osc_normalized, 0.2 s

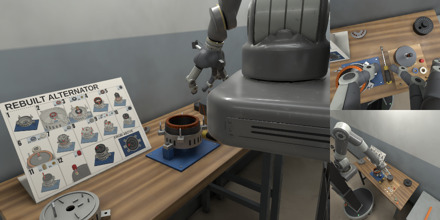R 369 -361 199, 38 -22 -90, -51 -86 -1, 28, tips 0 -27 175, 30 122 159, 0 24 178, -30 122 159. Base. Camera 21 530 433, 47 -82 -31, -88 -48 -7

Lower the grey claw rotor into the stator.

[-0.001, -0.056, 0.007, -0.022, -0.035, 0.127, 0.61, 0.000, 0.000, 0.000, 0.000, 0.000, 0.000, 0.000, 0.000, 0.000, 0.000, 0.000, 0.000, 0.000, 0.000, 0.000]
